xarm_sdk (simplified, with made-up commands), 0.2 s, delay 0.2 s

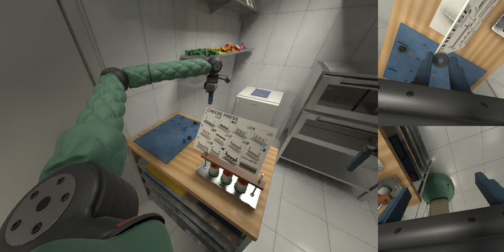R 670 -214 1200, 0 0 -100, 0 -100 0, 110. L 774 461 1216, 0 1 -100, -92 -38 -1, 27. Base. Head 42 34. Camera 130 61 1541, 61 55 -57, 67 -74 -1
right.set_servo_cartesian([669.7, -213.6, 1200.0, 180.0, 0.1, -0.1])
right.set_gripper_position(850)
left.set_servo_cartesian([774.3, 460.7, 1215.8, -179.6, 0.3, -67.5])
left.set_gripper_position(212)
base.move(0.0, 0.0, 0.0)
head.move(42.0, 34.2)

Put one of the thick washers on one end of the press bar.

right.set_servo_cartesian([669.8, -213.3, 1200.2, 180.0, 0.1, -0.1])
left.set_servo_cartesian([728.4, 369.7, 1243.3, -180.0, 0.1, -67.5])
left.set_gripper_position(167)
base.move(0.1, 0.0, 0.0)
